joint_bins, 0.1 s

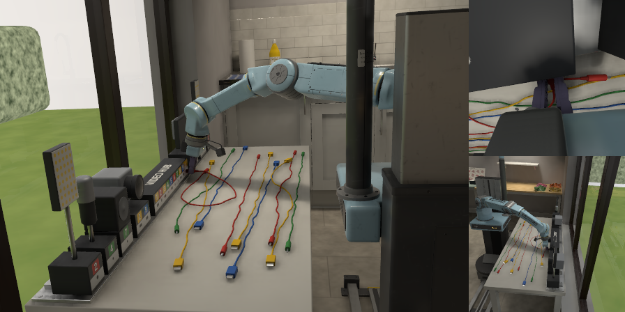R joints -55 80 23 39 -37 62 -38, 405 666 36, 1 22 -98, 100 -1 1, 10. Torso joints 520. Base. Camera -1018 291 469, 95 15 -26, 14 -99 -6

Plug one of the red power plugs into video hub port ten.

128 129 128 125 128 131 126 91 128 128 128 128
